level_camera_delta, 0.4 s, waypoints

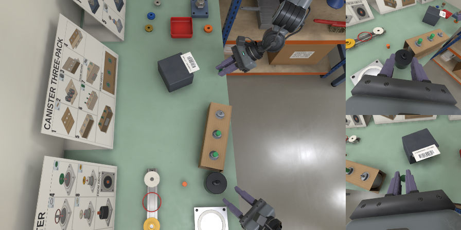R 205 827 464, -71 68 -18, -25 0 97, 16. L 211 818 5, -55 57 61, 74 0 67, 44. Base. Camera 954, 2 95 32, 100 -3 0

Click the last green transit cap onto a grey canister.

R524501385500497500484 L500500500 B500500500
